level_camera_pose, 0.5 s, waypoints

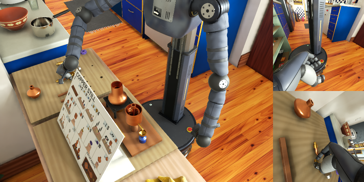R -399 920 1056, 15 92 35, -92 0 40, 1, tips 15 34 124, 16 56 126, 6 44 67, -10 41 59, -21 41 54. L 404 1174 853, 55 79 29, 48 -1 -88, 37, tips 15 -21 124, 21 -72 126, 4 -73 125, -13 -73 121, -28 -75 109. Base. Camera 1758, 0 70 72, 100 0 0
R400730514515592535408500540001t500500500i500500500m500500500r500500500l500500500 L601793463555579529548499412037t500500500i500500500m500500500r500500500l500500500 B500500500

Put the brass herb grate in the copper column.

R401723517515592535408500540000t501507498i501494498m500500501r500500501l500500501
